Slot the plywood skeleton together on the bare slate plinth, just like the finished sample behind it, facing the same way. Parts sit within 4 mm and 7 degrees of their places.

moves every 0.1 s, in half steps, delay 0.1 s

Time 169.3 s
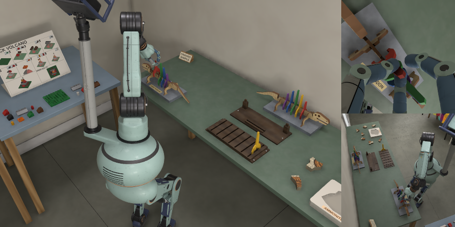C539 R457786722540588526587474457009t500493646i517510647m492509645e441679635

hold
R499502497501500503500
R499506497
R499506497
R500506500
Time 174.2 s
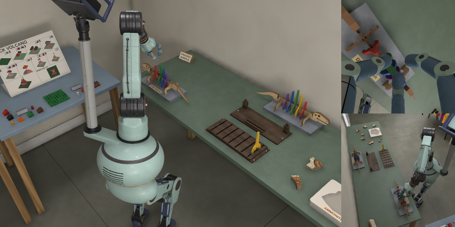C539 R461771718538588527587476457022t500481646i517510647m484509647e443675626

R574498438501502498500
R584512431
R584518429499500497500
R584518429
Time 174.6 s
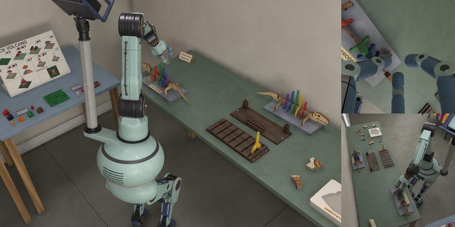C539 R477771704539588527587475457022t500481646i517510647m484509647e444672614

R582518428
R584518429
R582518428499502497500
R582518428
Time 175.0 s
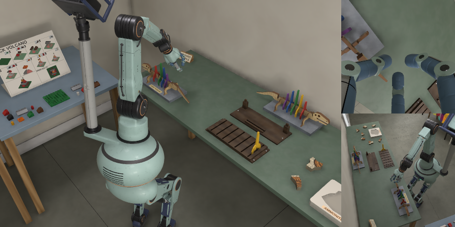C539 R495775689539588527587475457022t500481646i517510647m484509647e443670607

R581514426499500497500
R580514423
R578514423
R577512420499500497500
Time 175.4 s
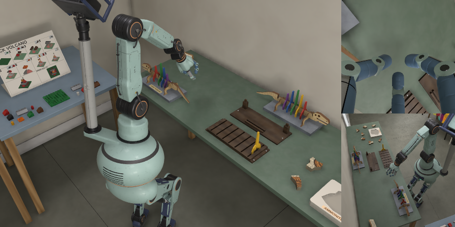C539 R513779673540587528586474457022t500481646i517510647m484509647e441670605

R576510417
R573510414499500497500
R571508413
R569508413499500497500
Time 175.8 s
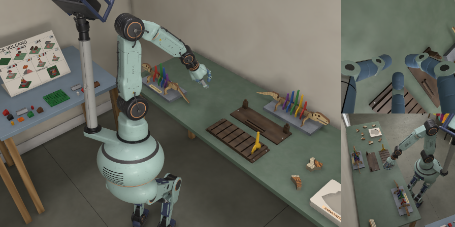C539 R529781655541587528586474456022t500481646i517510647m484509647e443670608

R565508411
R567506408
R562502408499500497500
R559502407
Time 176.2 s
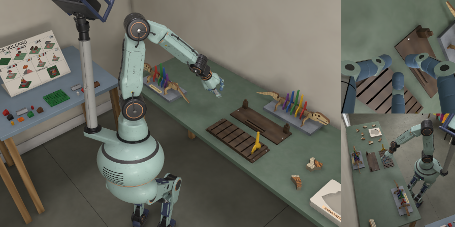C539 R544782635542587528586473456022t500481646i517510647m484509647e450672610

R557502406
R555500405
R553498405499502497500
R552498402
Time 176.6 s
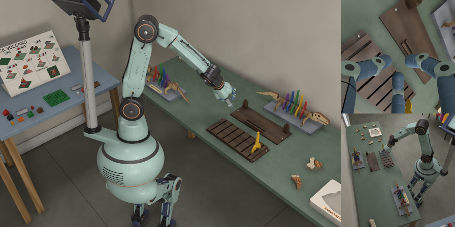C539 R556782615542586528586472456022t500481646i517510647m484509647e461673608

R552498402
R552496402
R553496400
R550496401499500497500
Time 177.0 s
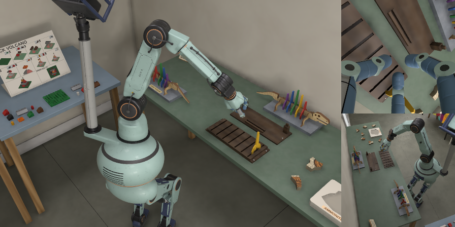C539 R567781593543586528585472456022t500481646i517510647m484509647e472676601

R549498405
R548496407
R540498421
R531502441
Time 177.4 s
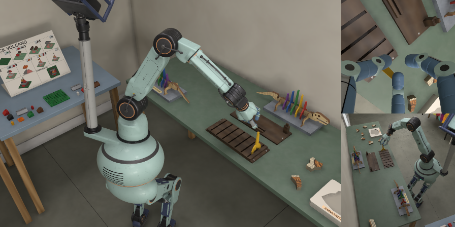C539 R578780573544585528585471456022t500481646i517510647m484509647e483682591

R520514465499502497500
R508524484
R502518494
hold
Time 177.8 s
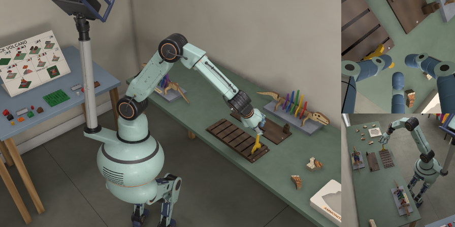C539 R581784566545585528584470455022t500481646i517510647m484509647e488685586

hold
hold
R503508503
R505516504503498499500
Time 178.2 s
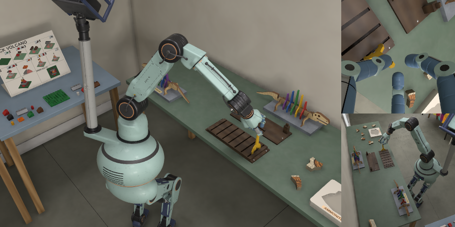C539 R582784566545585527584470455022t500481646i517510647m484509647e489685586

R503524503
R502526501
R499526502
R500524500
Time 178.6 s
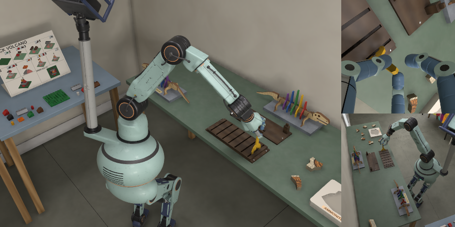C539 R582789566545585529585470456022t500481646i517510647m484509647e491687585

R500514500
hold
hold
hold
Rt500504501m506497498
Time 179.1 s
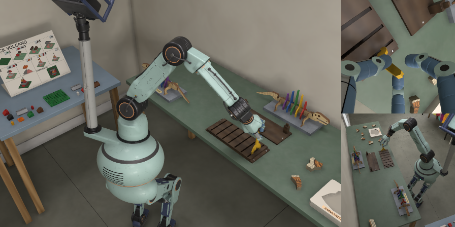C539 R582792567545585529585470456022t500481646i517510647m484509647e492688584

hold
Rt500504501m506497498
Rt500504501m505497498
Rt500505500m505497498
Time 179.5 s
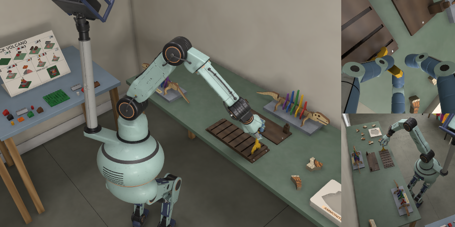C539 R582792567545585529585470456015t500485648i517510647m489506645e492688584

Rt500506499m505497498
Rt500507498m505497498
Rt500509497m505496498
Rt500510496
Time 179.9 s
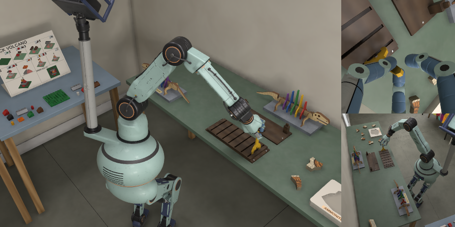C539 R582792567545585529585470456011t500489648i517510647m492506644e492688584

Rt500511495
Rt500511494
Rt500509495
R500498500
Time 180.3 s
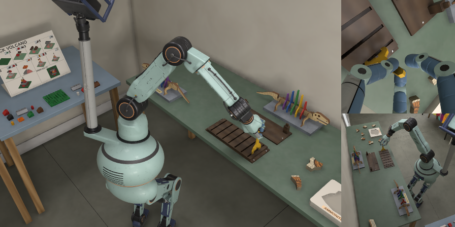C539 R582792567545585529585470456009t500493647i517510647m493508645e492688584

R500488500
R500478500
R500472500
R500474500
